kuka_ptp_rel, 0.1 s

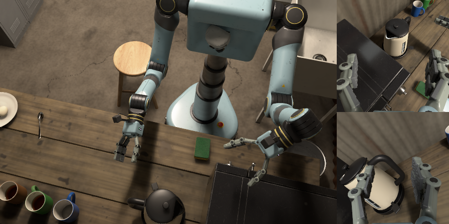R joints 21 5 106 8 -44 -149, 673 -254 1044, 99 5 -15, -4 -85 -53, 62. L joints 66 3 85 43 -103 156, 661 119 1234, 52 -63 -58, -77 -64 0, 104. Torso joints 435. Camera 952 -24 2104, -43 -11 -90, -24 97 0

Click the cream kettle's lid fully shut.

R: PTP_REL {A1 0.01, A2 0.06, A3 0.14, A4 0.01, A5 -0.15, A6 0.05}
